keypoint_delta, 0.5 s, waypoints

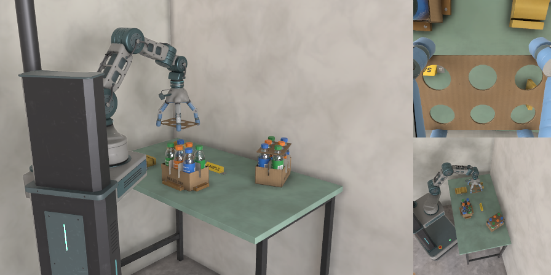R -129 504 1898, 0 100 1, -9 -1 100, 153, tips 0 -86 158, 87 0 158, 0 86 158, -86 0 158. Base. Camera 696, 0 29 96, 100 1 0

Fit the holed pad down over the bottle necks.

R534491306488497511510501484t500507502i488500503m500487503r513500503 B500500500
